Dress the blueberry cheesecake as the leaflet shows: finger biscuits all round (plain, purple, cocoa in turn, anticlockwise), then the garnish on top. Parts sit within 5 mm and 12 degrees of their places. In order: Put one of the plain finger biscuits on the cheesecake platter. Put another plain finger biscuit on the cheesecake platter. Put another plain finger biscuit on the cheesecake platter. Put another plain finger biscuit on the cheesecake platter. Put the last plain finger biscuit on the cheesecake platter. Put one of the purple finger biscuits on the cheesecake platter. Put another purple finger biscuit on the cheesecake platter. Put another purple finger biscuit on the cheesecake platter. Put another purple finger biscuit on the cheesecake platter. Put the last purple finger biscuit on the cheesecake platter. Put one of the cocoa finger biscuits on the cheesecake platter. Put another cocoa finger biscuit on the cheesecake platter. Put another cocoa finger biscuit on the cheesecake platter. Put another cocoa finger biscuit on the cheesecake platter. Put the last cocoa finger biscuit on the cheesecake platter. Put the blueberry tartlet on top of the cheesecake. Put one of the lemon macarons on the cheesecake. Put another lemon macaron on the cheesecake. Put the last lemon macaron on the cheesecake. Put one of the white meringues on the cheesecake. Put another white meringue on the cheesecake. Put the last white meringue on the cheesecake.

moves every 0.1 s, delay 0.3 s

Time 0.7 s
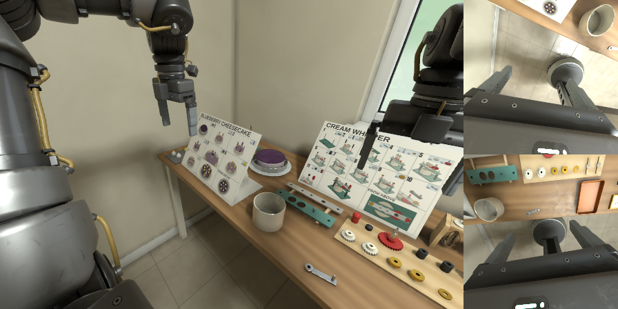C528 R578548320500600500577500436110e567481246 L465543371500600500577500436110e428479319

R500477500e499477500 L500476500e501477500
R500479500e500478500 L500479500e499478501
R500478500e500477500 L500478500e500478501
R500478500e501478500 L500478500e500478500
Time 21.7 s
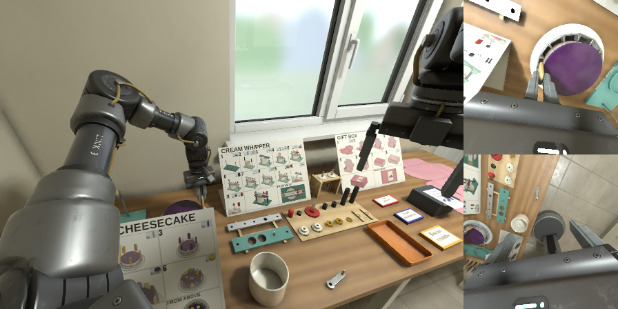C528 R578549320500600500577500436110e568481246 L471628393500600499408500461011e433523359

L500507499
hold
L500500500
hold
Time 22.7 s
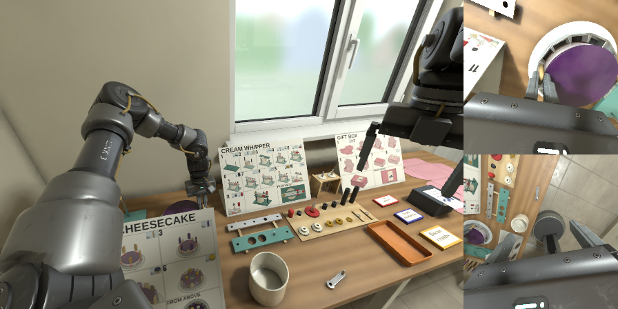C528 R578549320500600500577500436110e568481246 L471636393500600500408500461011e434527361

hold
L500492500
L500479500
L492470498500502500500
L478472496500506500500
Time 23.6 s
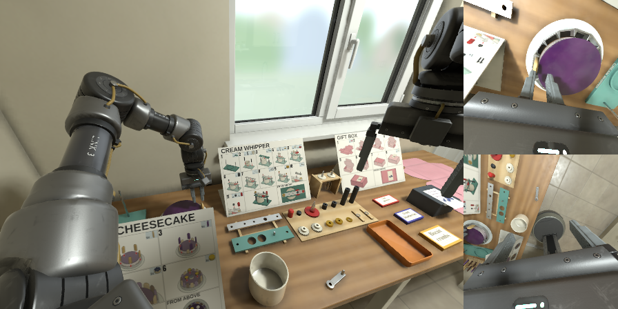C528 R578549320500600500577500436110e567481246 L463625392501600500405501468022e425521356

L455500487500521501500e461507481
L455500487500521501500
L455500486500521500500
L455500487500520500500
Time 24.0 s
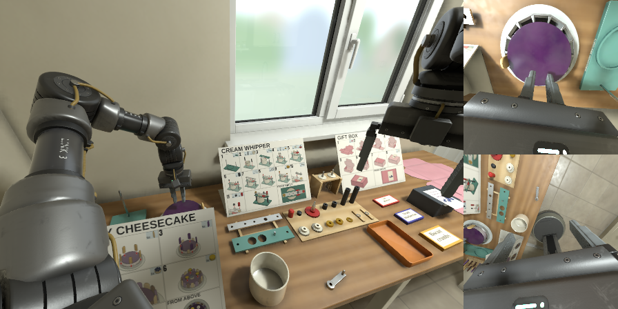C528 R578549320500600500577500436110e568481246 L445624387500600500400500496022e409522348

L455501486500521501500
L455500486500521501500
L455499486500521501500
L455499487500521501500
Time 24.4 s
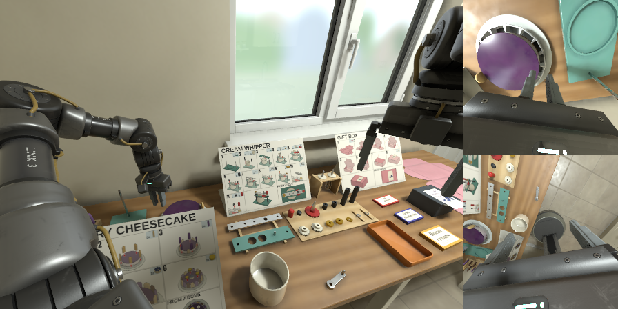C528 R578548320500600500577500436110e568481246 L428624382501600500403501524022e395524339

L454500488500521501500
L454500489500520500500
L453499490500520500500
L454499491500521500500
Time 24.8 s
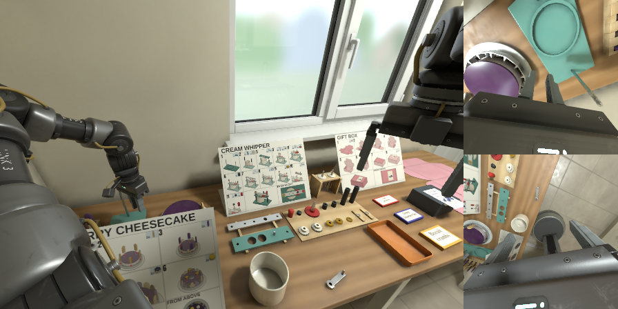C528 R578548320500600500577500436110e568481246 L412624378500600500412500548022e390520332

L454499493500521501500
L454500495500521501500
L453500497500521500500
L453500500500521500500
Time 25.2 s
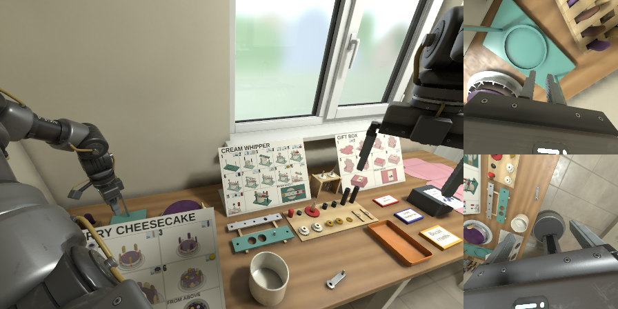C528 R578548320500600500577500436110e568481246 L394624374501600500429500570022e387516325

L452499502500521500500
L454500504500521500500
L454502507500521501500
L454505510500521501500
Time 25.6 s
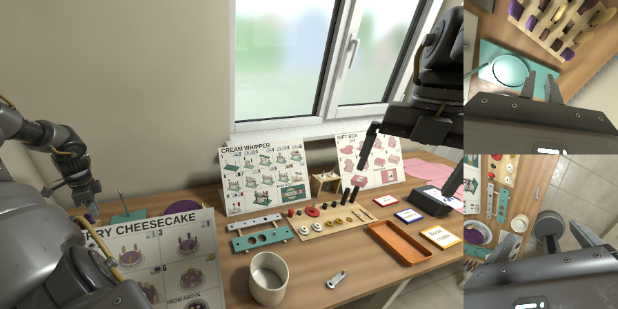C528 R578548320500600500577500436110e568481246 L373624373501600500455500589022e387515323

L458510511500517500500
L466516511500512500500
L478517508
L490510504501502501500
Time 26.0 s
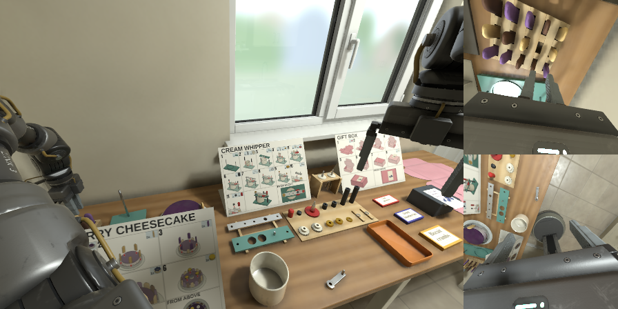C528 R578548320500600500577500436110e568481246 L355626376500600499481501598022e386521328

hold
hold
hold
hold
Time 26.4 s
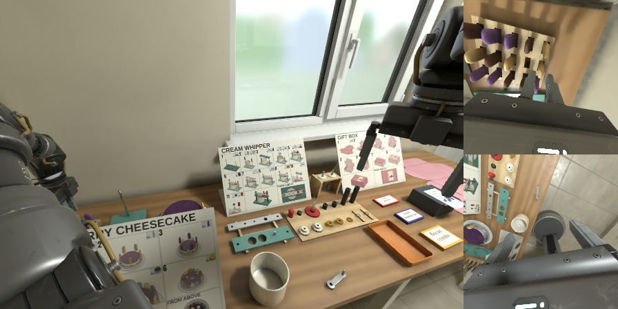C528 R578548320500600500577500436110e568481246 L349631378500600500486500599022e386528331

L500508500
L500514499
L500517499
L500514500
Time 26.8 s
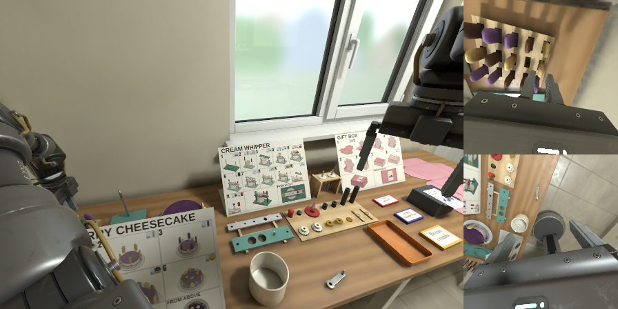C528 R578548320500600500577500436110e568481246 L349631378500600500486500599022e386528331

L500510500
L500505500
hold
hold
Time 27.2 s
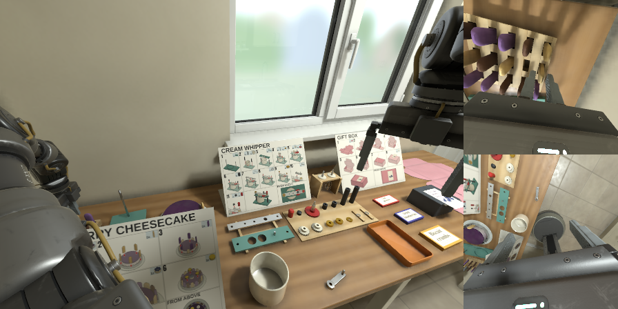C528 R578548320500600500577500436110e568481246 L349637378500600500486500599022e385532332

L500500499500500500488
hold
hold
hold
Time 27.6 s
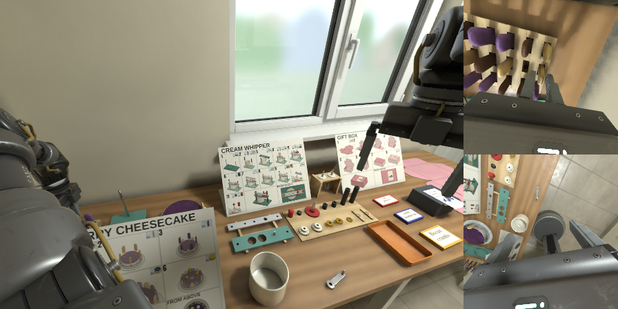C528 R578548320500600500577500436110e568481246 L349637378500600500486500599019e385533332

L501497500
L501485500
L500471500
L501455499
L505447498499501500500
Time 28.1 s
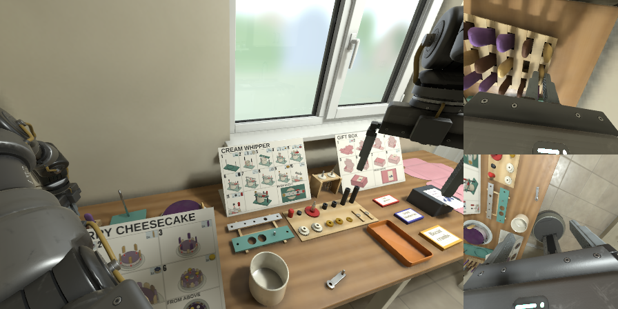C528 R578548320500600500577500436110e568481246 L350637378500600500486500599011e385531332

L520453494
L537466490
L551481488500501499500e509465481
L557490489e507472483
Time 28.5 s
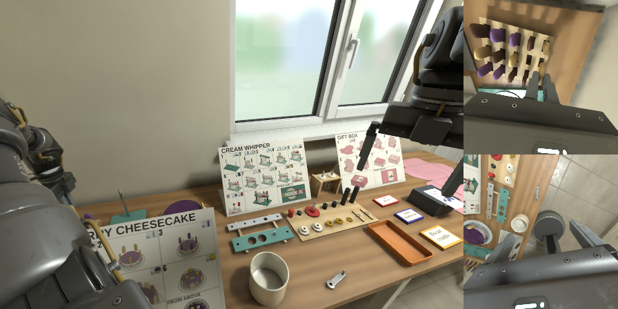C528 R578548320500600500577500436110e568481246 L351620378499600500487500599011e389517328

L559497491
L560500494
L561501499500501500500
L560500503
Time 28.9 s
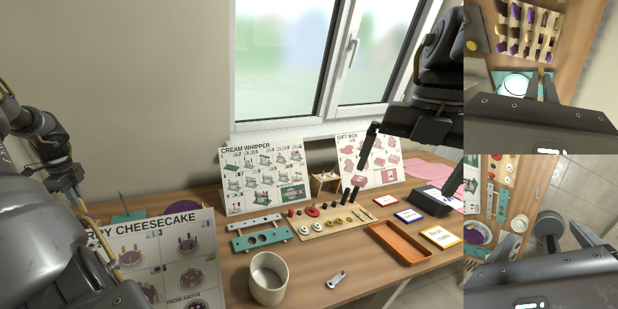C528 R578548320500600500577500436110e568481246 L370613374500600500488500599011e393505322

L560499507
L559500510
L559500515500501499500
L558500519
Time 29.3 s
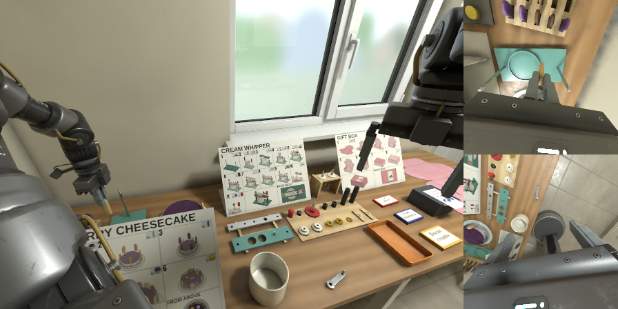C528 R578549320500600500577500436110e568481246 L394613374499600500489500599011e398501324

L556500523
L554500527500501500500
L551500531
L550500534500501499500
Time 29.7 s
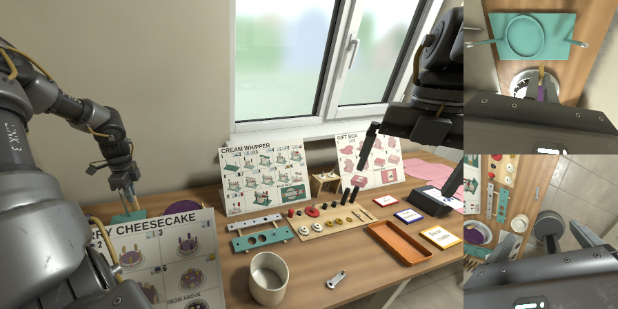C528 R578548320500600500577500436110e568481246 L417613380500600500490500599011e406502333

L548501536500501499500
L545502538
L536506533
L525510525
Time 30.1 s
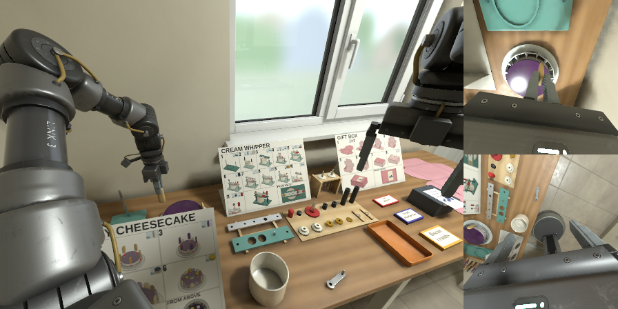C528 R578549320500600500577500436110e568481246 L435613391499600499491501600011e417505342

L513508514
L504503506
hold
hold
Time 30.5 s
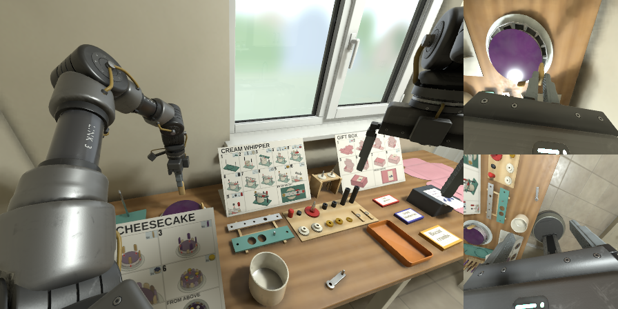C528 R578549320500600500577500436110e567481246 L449615404499600499491501600011e431510352

hold
L500500500
L500502500
L499510500
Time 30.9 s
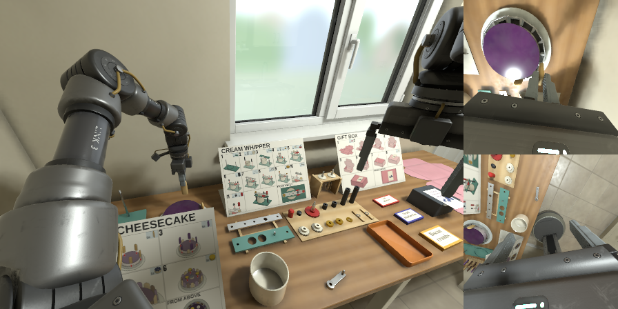C528 R578548320500600500577500436110e568481246 L451616405500600500491500600011e433511353

L498520500
L499529500
L500533500
L500531499
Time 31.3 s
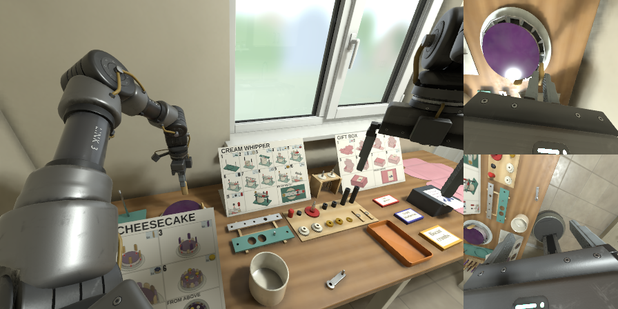C528 R578548320500600500577500436110e568481246 L451618405500600500491500600011e433512354

L500526499
L500519500
L500513500
L500507500
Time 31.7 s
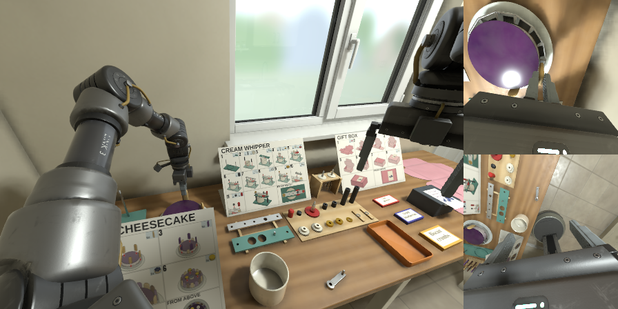C528 R578549320500600500577500436110e568481246 L450631405500600499491501600011e434520358

hold
hold
L500500500500500500511
hold
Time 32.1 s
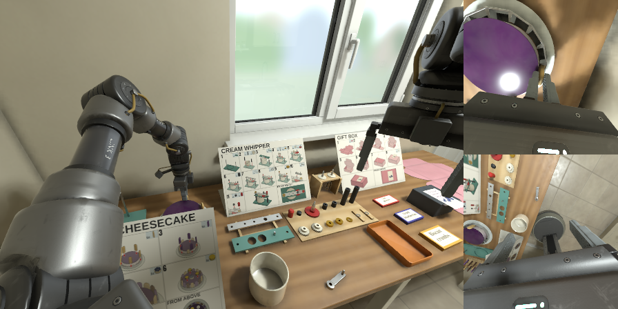C528 R578549320500600500577500436110e568481246 L450636405500600500491500600011e434523359

hold
hold
L500497499
L500486499
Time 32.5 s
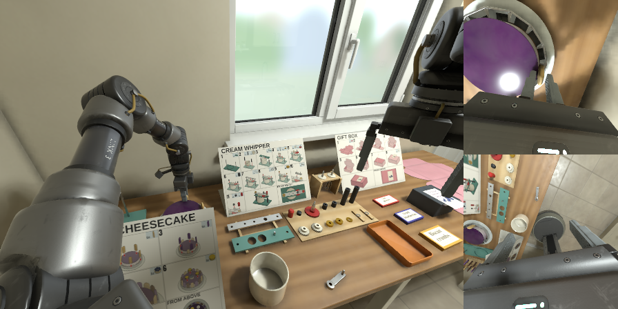C528 R578549320500600500577500436110e568481246 L450636405500600500491500600022e434523359

L498474498
L488470490
L475475479
L462486471
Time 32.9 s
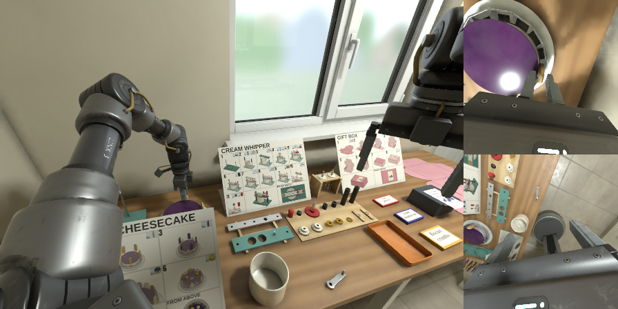C528 R578549320500600500577500436110e568481246 L450633405500600500491500600022e434522359

L454494467
L450500466500499500500
L449501466
L448500467
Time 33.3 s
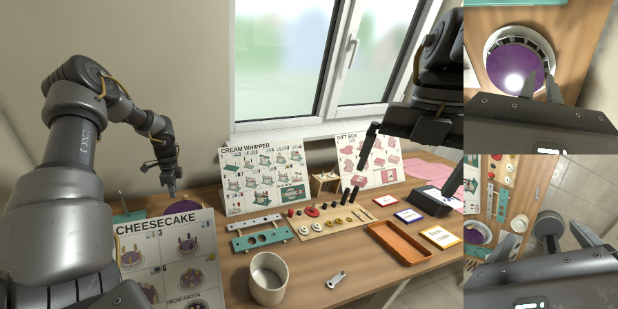C528 R578548320500600500577500436110e568481246 L437624395500600500491500600022e420512349

L448500469499499501500
L447500472
L445500473
L444499475500499500500
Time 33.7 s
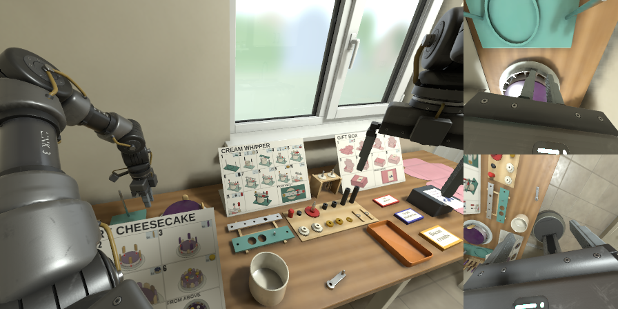C528 R578548320500600500577500436110e568481246 L417624382500600500490500600022e404510338

L443499476
L442500478500499500500
L442500480
L443500482
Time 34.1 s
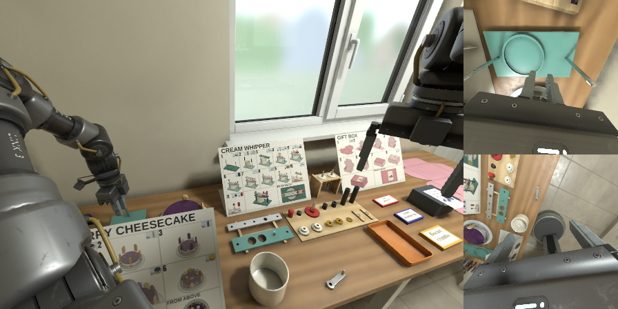C528 R578549320500600500577500436110e568481246 L395624372501600500489500599022e395508327

L442500484500499501500
L442502486
L443506487
L454513491500499500500
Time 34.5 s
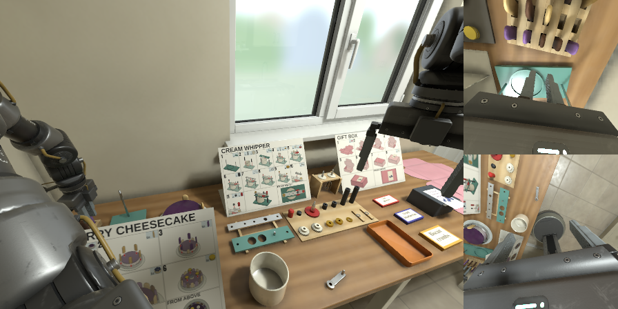C528 R578549320500600500577500436110e568481246 L372624365500600500488500599022e390509322

L469518494
L484514497
hold
hold
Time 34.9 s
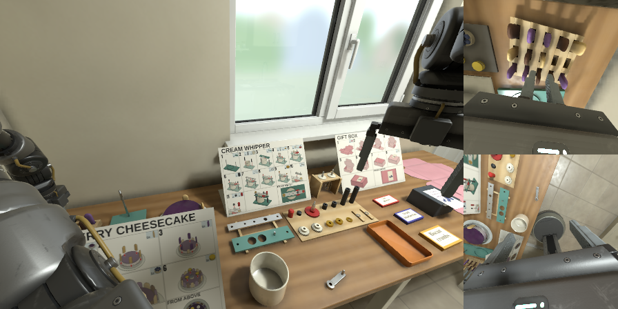C528 R578548320500600500577500436110e568481246 L355628361501600500487500599022e386513321

hold
hold
L499508500
L499515500
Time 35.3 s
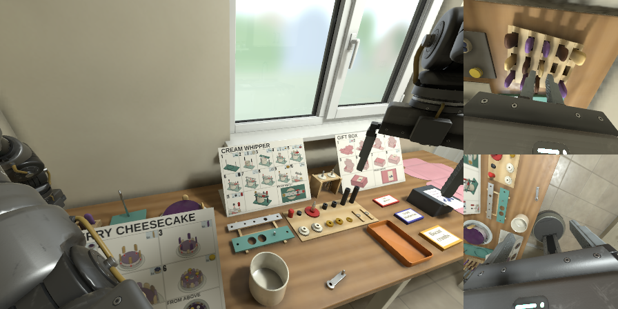C528 R578549320500600500577500436110e568481246 L352630360500600500487500599022e384517321

L500517500
L500513501500500501500
L501509500
L501505500
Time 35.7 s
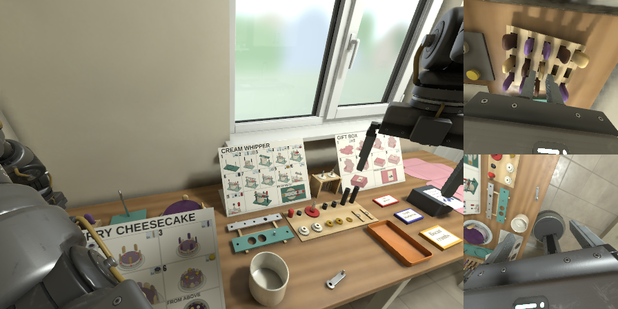C528 R578548320500600500577500436110e568481246 L352634360500600500487500599022e383519322

L500502500
L500501500
hold
L501500499500500500488
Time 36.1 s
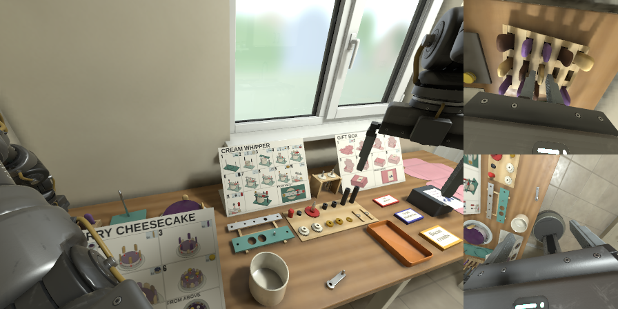C528 R578548320500600500577500436110e568481246 L352638360499600500487500599022e383522323

hold
hold
hold
L500497500
L500487500
